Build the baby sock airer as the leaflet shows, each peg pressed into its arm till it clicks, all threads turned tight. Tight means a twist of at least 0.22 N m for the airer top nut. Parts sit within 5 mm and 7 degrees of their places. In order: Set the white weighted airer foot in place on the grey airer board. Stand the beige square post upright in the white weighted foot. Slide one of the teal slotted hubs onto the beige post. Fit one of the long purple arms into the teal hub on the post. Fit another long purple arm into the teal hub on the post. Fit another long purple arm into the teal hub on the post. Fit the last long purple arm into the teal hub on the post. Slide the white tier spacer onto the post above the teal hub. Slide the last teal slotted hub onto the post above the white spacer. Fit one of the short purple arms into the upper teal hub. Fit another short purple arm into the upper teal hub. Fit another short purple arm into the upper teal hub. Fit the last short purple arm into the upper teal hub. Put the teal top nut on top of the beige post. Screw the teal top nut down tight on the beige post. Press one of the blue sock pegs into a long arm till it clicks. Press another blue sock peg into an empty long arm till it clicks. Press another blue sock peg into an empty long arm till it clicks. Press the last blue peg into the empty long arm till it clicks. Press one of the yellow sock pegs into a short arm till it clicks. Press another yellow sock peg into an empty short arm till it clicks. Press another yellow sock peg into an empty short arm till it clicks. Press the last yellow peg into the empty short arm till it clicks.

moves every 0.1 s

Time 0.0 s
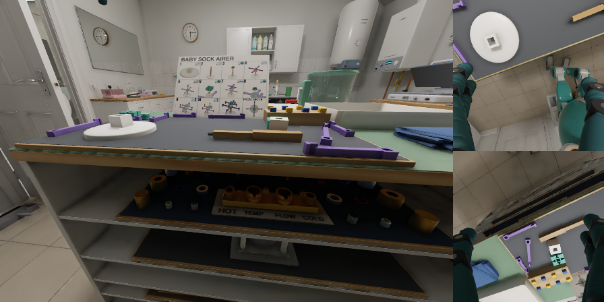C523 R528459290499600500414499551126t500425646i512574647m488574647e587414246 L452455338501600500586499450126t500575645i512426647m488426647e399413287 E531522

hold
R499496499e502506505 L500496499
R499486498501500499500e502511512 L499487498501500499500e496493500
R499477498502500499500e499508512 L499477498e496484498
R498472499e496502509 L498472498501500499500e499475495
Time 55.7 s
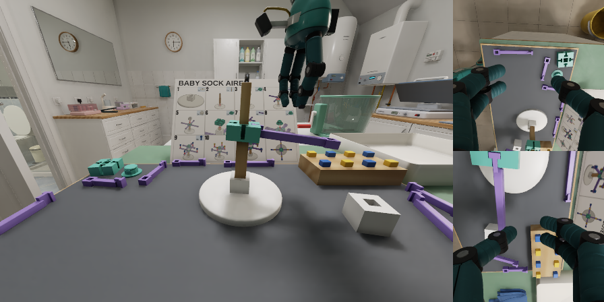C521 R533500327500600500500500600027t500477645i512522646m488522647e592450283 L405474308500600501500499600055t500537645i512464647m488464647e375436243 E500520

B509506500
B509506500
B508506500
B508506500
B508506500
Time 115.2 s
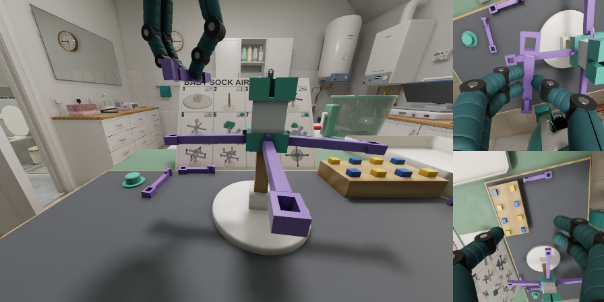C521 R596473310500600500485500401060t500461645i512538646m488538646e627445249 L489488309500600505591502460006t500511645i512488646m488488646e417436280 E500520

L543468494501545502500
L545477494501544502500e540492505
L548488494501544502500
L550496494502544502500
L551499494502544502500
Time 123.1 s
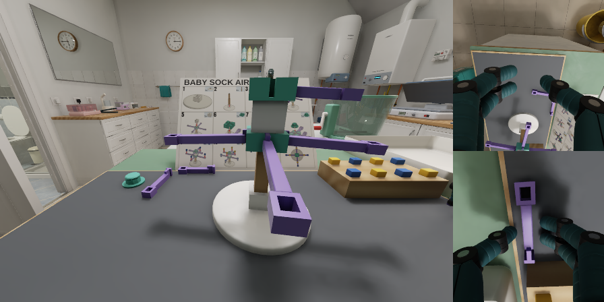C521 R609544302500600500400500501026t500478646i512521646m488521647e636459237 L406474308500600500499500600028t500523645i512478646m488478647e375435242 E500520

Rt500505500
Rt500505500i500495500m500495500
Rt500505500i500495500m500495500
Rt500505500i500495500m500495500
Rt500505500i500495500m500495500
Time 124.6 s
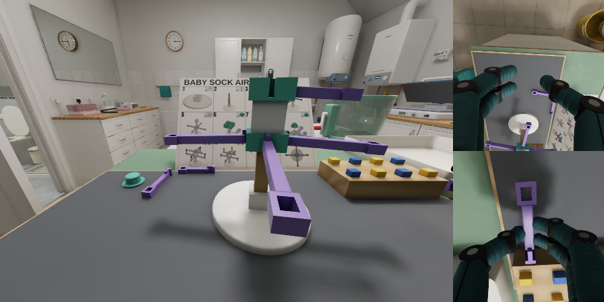C521 R601533301499600501400499502006t500488645i512511646m488511646e636457237 L406474308500600500499500600028t500523645i512478646m488478647e375435242 E500520

R459462496500502501500
R457462496e493492514
R457462496499502501500e491491518
R457461496
R457461496500502501500
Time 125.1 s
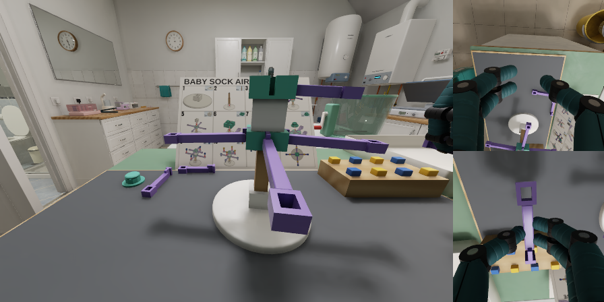C521 R578512298498600500400498505006t500488645i512511646m488511646e632452244 L406473308500600500499500600028t500523645i512478646m488478647e375435242 E500520

R458462497500502501500
R458462497
R457462497499502501500
R456463496e476485528
R455465496500502501500
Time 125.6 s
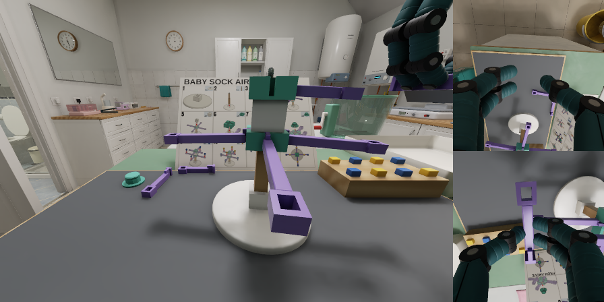C521 R554491296497600500400497508006t500488645i512511646m488511646e622447259 L406473308500600500499500600028t500523645i512478646m488478647e375435242 E500520

R451472496500502501500
R448482496499502502500
R445490496
R444496495500502501500e458491528
R448500495e460491523
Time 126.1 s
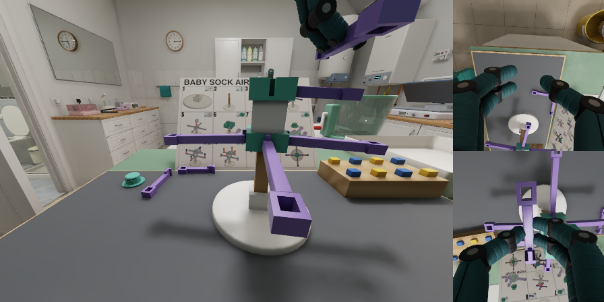C521 R525484293496600500401496512006t500488645i512511646m488511646e601441275 L406474308500600500499500600028t500523645i512478646m488478647e375435242 E500520

R456502496500501501500
R470507497500501501500
R482509498
R492506499
R498502500500500501500
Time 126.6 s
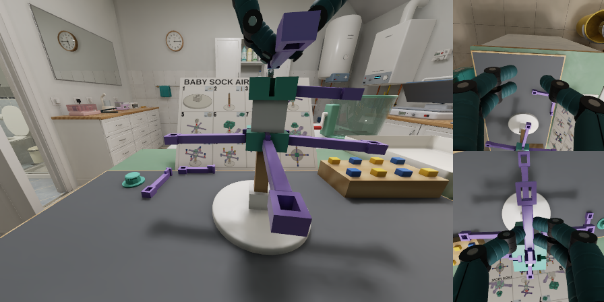C521 R513487292495600500401495513006t500488645i512511646m488511646e589441282 L406473308500600500499500600028t500523645i512478646m488478647e375435242 E500520

hold
hold
R501501501
R501503502501501500500
R501504503
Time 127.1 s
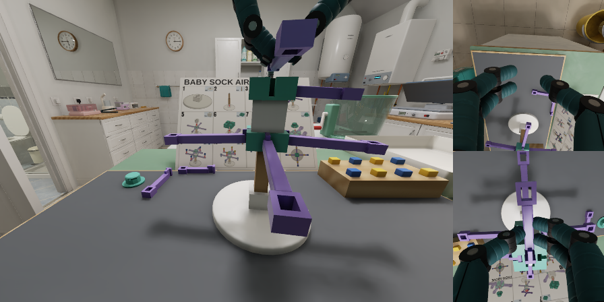C521 R513488293495600501401495514006t500488645i512511646m488511646e589441282 L406473308500600500499500600028t500523645i512478646m488478647e375435242 E500520

R501503503501501500500
R501503502
R500504500
R500504500
R500503500
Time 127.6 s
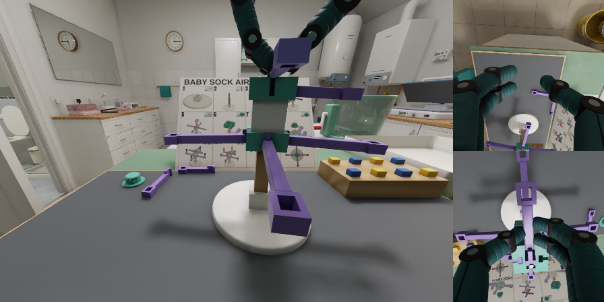C521 R514490294495600501401494515006t500488645i512511646m488511646e590442282 L406473308500600500499500600028t500523645i512478646m488478647e375435242 E500520

R500503500
R500503500t500521489i500483492m500482491
R500502500
R500501500
hold
hold
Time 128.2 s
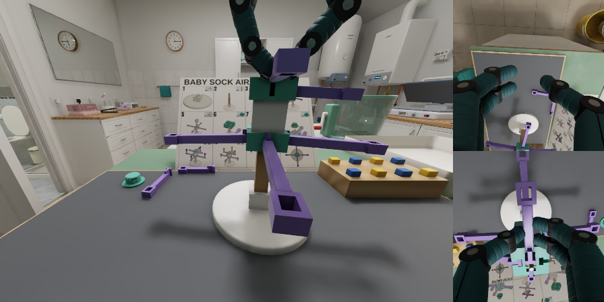C521 R514491294495600501401494515006t500488645i512511646m488511646e590443282 L406473308500600500499500600028t500523645i512478646m488478647e375435242 E500520

R500505500500499500500
R500510500
R500511500499499500500
R500508500
R500505500
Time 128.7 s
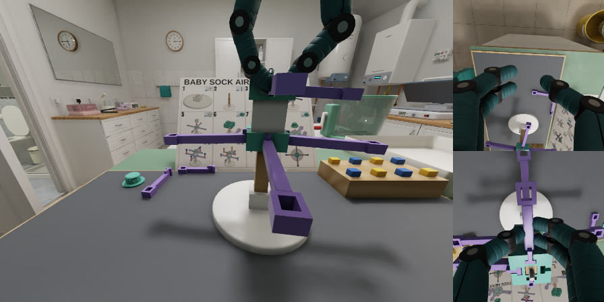C521 R514495294495600500401495513006t500488645i512511646m488511646e590445283 L406473308500600500499500600028t500523645i512478646m488478647e375435242 E500520

hold
hold
Rt500516492i500487494m500487494 L510510504500493500500
Rt500506498i500495499m500495499 L521521508500485500500
Rt500499500i500501500m500501500 L530530512500478500500e509499517
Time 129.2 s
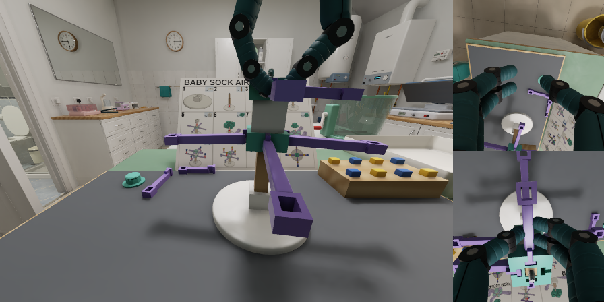C521 R514495294495600500401495513007t500488645i512512646m488512646e590445283 L410478310500600500488500599028t500523645i512478646m488478647e376435245 E500520

Rt500498500i500502500m500502500 L535536514500474500500e512499521
Rt500497500i500503500m500503500 L538538515500472500500
R501498500t500496500i500504500m500504500 L539540515500471500500
R504486501500498500500t500492500i500507500m500508500 L539537515501471500500
R509479501500495500500 L539539514501471500500
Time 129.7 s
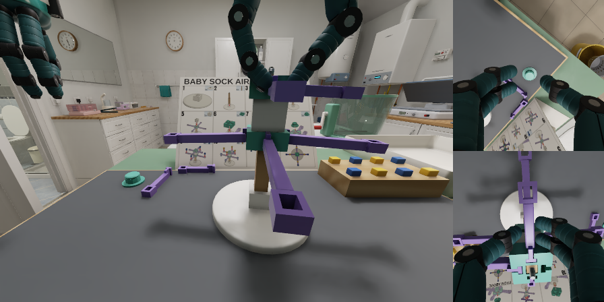C521 R514493294495600500401495512018t500482645i512517647m488517646e590444282 L430498318499600499441500580028t500523645i512478646m488478647e385436259 E500520

R522474504500488500500i500505500e516489488 L539539514501471499500
R536473507501481499500 L538539515501471499500
R544473508501476499500 L538538515501471500500
R546475509501475499500 L538539515500472500500
R547478510501475498500e527498480 L535536514501474500500
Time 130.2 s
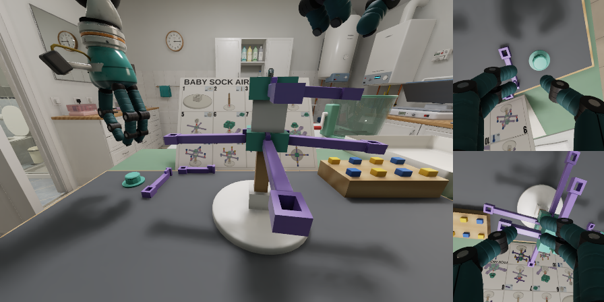C521 R533479297495600500403495477027t500478645i512522647m488522646e603442274 L451520326500600499408500538028t500523645i512478646m488478647e400443275 E500520

R548482509501475498500e526493476 L529532512501478500500e528511520
R549488509501475498500e527496474 L519527507501485499500
R551494509501475498500e526504476 L511521504501492499500
R551498510500475499500e523507478 L504512502
R551500511500476499500e521508479 L501505501500499500500
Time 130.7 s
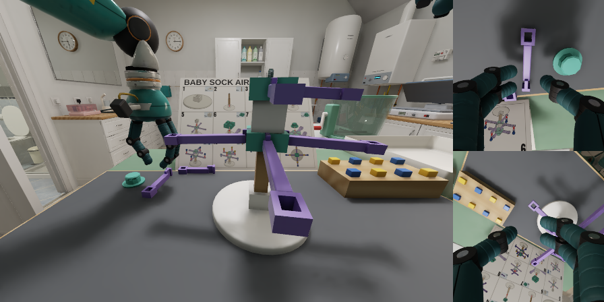C521 R560473302497600500423498436027t500477645i512522647m488522646e618442261 L461533330500600500401500515028t500523645i512478646m488478647e409449282 E500520

R552500510500476498500e518506480 L500500500
R552501510500476498500e516506481
R550500510501476499500
R546501509501478499500
R540500508500481498500
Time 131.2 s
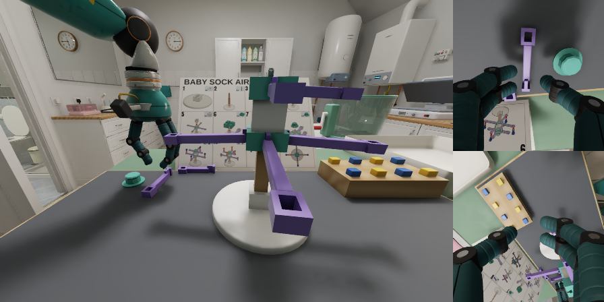C521 R588473308498600500458499409027t500477645i512522647m488522646e626445251 L461533330500600500401500514028t500523645i512478646m488478647e409448282 E500520

R531500506500485498500
R517500504500492499500
hold
hold
hold
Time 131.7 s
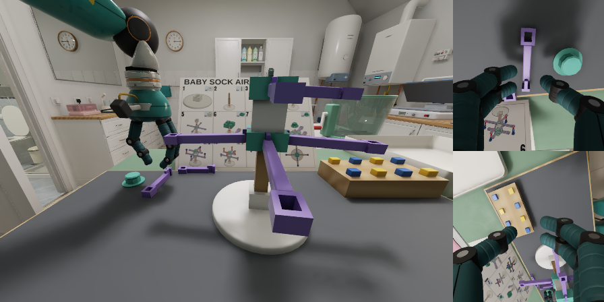C521 R596473310500600500470500404027t500477645i512522647m488522646e627446250 L461533330500600500401500514028t500523645i512478646m488478647e409449282 E500520

hold
L501513499
L502525498
L501528499
R500500500 L500521500
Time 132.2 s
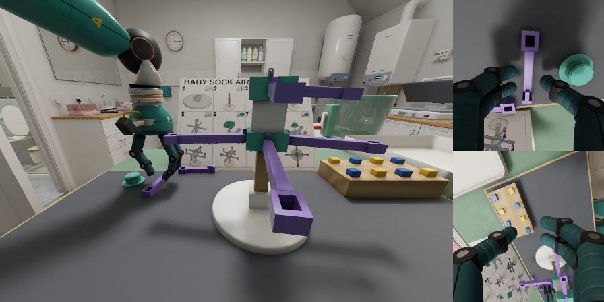C521 R596473310500600500470500405027t500477645i512522647m488522646e627446250 L461541329500600500401500514028t500523645i512478646m488478647e410453283 E500520

L500512500
hold
hold
hold
Lt500496500i500505500m500505500
hold
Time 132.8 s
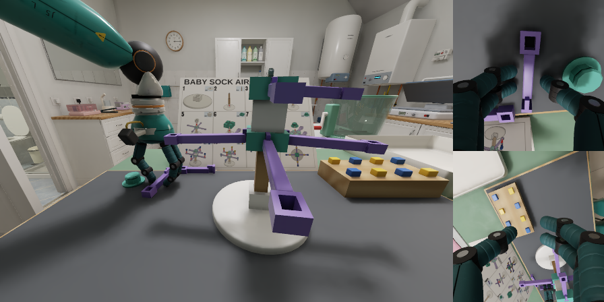C521 R596473310500600500470500405027t500477645i512522647m488522646e627446250 L461544329500600500401500514026t500522645i512479646m488479647e411455284 E500520

Lt500496500i500505500m500505500
Lt500496500i500505500m500505500
Lt500496500i500505500m500505500
Lt500496500i500505500m500505500
Lt500496500i500505500m500505500
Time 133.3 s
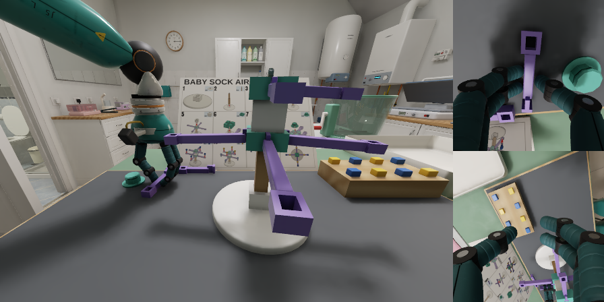C521 R596473310500600500470500405027t500477645i512522647m488522646e627446250 L461544329500600500401500514012t500515645i512487647m488487647e411454284 E500520

Lt500496500i500505500m500505500
Lt500499500i500501500m500501500
Lt500491496i500507497m500507497
Lt500482491i500514493m500514493
Lt500477488i500518491m500518491
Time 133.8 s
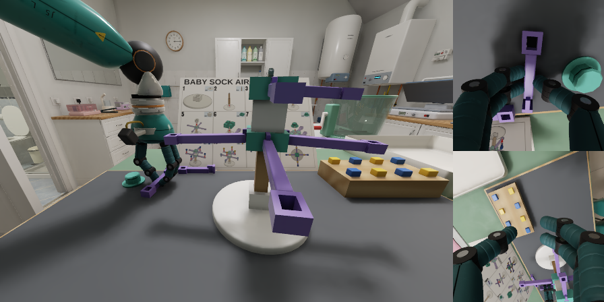C521 R596473310500600500470500405027t500477645i512522647m488522646e627446250 L461544330500600500401500514007t500513645i512489646m488489646e411454284 E500520

L500493500t500478488
L500480500t500478488i500518491m500518491
L503465499500502500500
L506453497500507500500t500478489
L512447494499515500500
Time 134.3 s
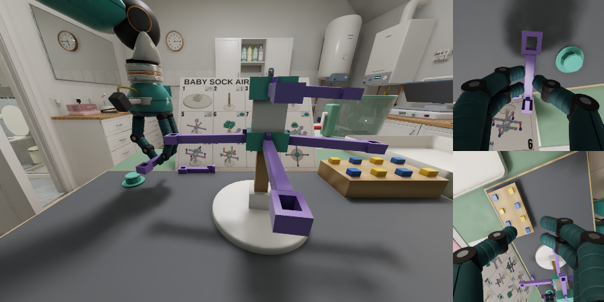C521 R596473310500600500470500405027t500477645i512522647m488522646e627446250 L463527329500600500402500522006t500512644i512490646m488489646e409448282 E500520

L520448490498525500500
L526451487498533500500
L529452485498536500500
L530452485498537500500
L530452486498537500500
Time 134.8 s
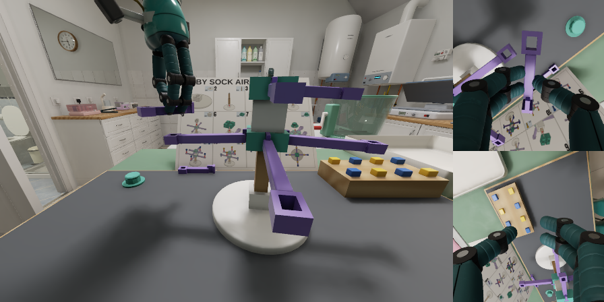C521 R596473310500600500470500405027t500477645i512522647m488522646e627446250 L477500321500600497434502575006t500512644i512490646m488489646e415437280 E500520

L532455485498538499500
L536460483498540499500e527485501
L538471481498540499500e529489502
L539485480498537499500
L533499484498529498500
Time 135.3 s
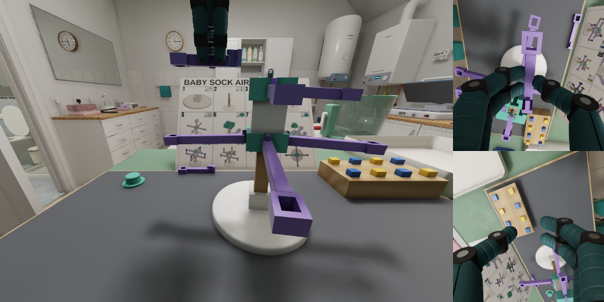C521 R596473310500600500470500405027t500477645i512522647m488522646e627446250 L497485311499600495500505600006t500512644i512490646m488489646e429431281 E500520

L522508490498519499500
L511508495499510499500
L503504498
hold
L500501500
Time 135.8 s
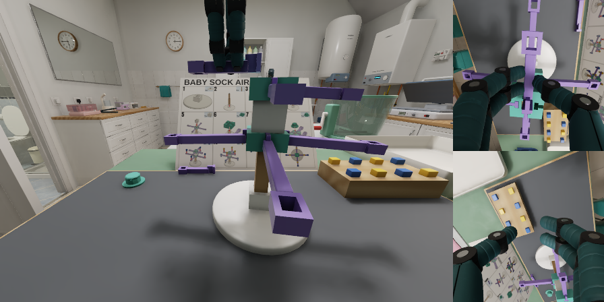C521 R596473310500600500470500405027t500477645i512522647m488522646e627446250 L502487309499600494513506599006t500512644i512490646m488489646e434433283 E500520

L500501500500500500500
hold
hold
L500502499501500500500
L501504498
L501504498501500500500
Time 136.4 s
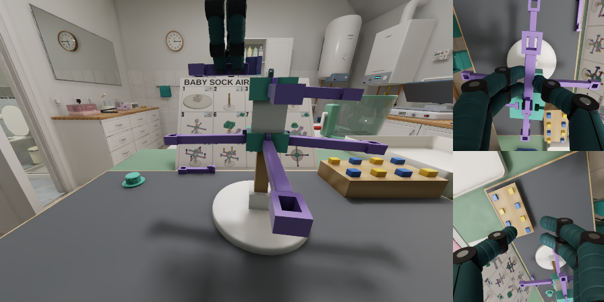C521 R596473310500600500470500405027t500477645i512522647m488522646e627446250 L502488309499600495513506599006t500512644i512490646m488489646e433433283 E500520

L501504499
L500503500
L500503500
L500504500
L500504500
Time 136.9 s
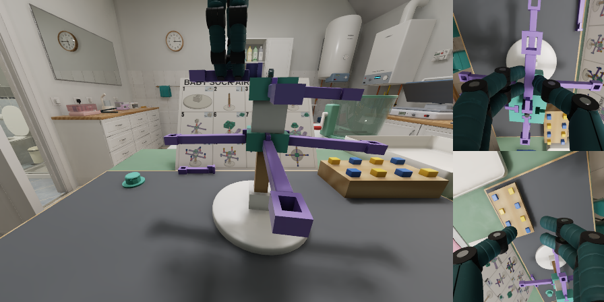C521 R596473310500600500470500405027t500477645i512522647m488522646e627446249 L502490309499600495513505599006t500512644i512490646m488489646e433434283 E500520

hold
hold
hold
L500505500
L500510500
L500511501
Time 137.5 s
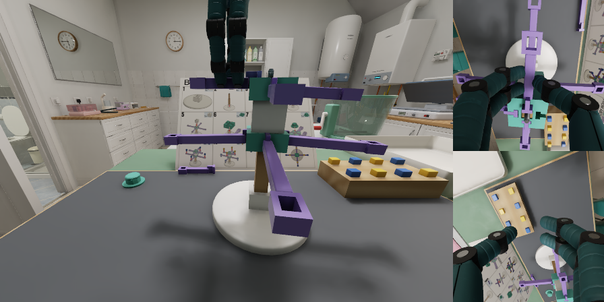C521 R596473310500600500470500405027t500477645i512522647m488522646e627446250 L502492309499600495513505599006t500512644i512490646m488489646e433435284 E500520

L500508501499501500500
L500505500
hold
hold
Lt500484492i500514493m500514494
Lt500494498i500505498m500505498
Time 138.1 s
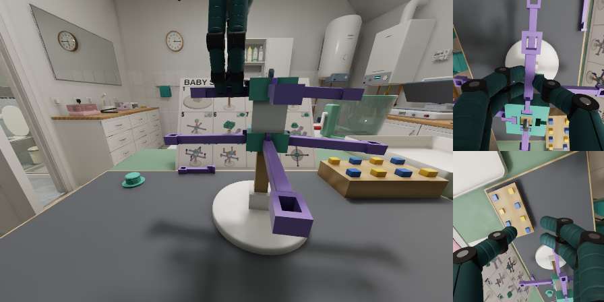C521 R596473310500600500470500405027t500477645i512522647m488522646e627446250 L502495309499600494514506599006t500513644i512489646m488490646e433437284 E500520

L500501500t500501500i500499500m500499500
Lt500502500i500498500m500498500
Lt500503500i500497500m500497500
Lt500504500i500496500m500496500
Lt500508500i500491500m500491500
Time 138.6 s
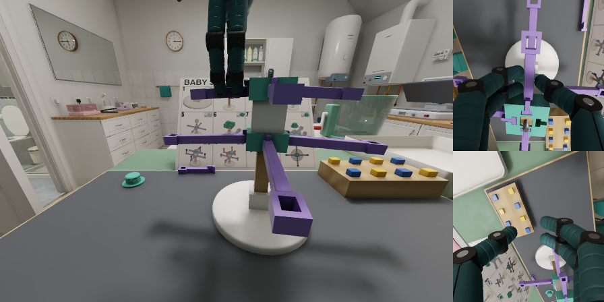C521 R596473310500600500470500405027t500477645i512522647m488522646e627446250 L502495309499600494514506599014t500517645i512486647m488486646e433437284 E500520

Lt500506500
hold
hold
hold
Lt500501501
L500499500
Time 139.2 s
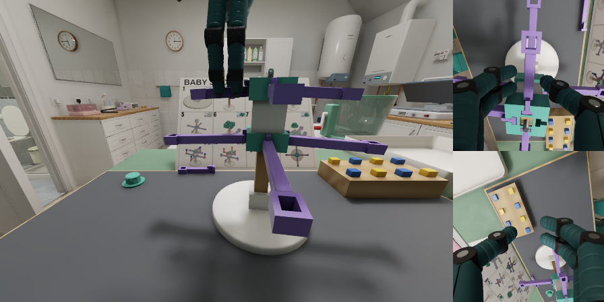C521 R596473310500600500470500405027t500477645i512522647m488522646e627446250 L502495309499600494514506599028t500523645i512478647m488478646e433437284 E500520

hold
L499497501
L497490506500499500500
L493483513501499500500
L484486528501498500500
